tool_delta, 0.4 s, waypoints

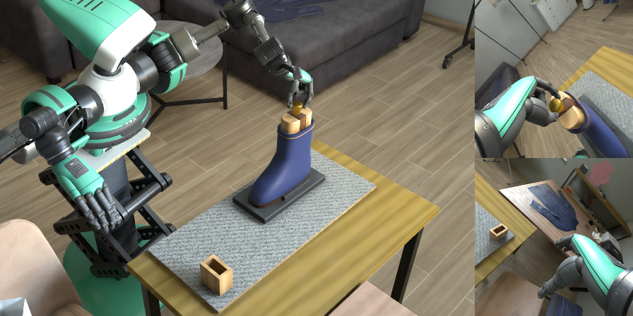R -307 862 890, 0 100 0, 80 0 -59, 96, tips 15 -12 123, 21 106 124, 4 106 125, -13 107 122, -28 104 102. L 175 920 1389, -2 100 -2, -83 -2 -55, 11, tips 5 -28 125, 27 -65 126, 7 -44 69, -10 -41 62, -21 -41 56. Camera 1239, 0 63 78, 100 0 0

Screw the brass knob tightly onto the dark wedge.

R500500500 L500499501501501500495t492498500i508502500m500500499r500500500l500500500
